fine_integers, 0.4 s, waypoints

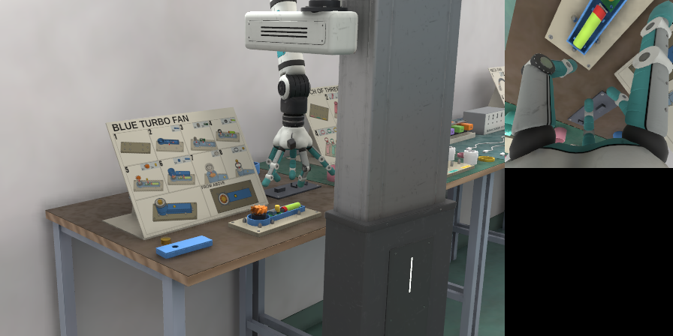R 306 -55 86, 0 0 -100, 99 -11 0, 67, tips 0 -42 146, 106 -34 135, 24 33 146, -24 34 146, -112 -36 130. Base. Camera -951 1024 518, 78 -58 -24, -60 -80 1
30578,-5508,8640,23428,20905,75,6720,0,-4233,14640,10624,-3434,13509,2393,3337,14623,-2420,3361,14629,-11218,-3633,12969,0,0,0

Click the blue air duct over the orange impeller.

40862,-16419,9008,23401,20859,4,9482,0,-5531,14642,11076,-3609,13075,3252,4479,14627,-3227,4444,14634,-11194,-3606,12992,-17,8,-2
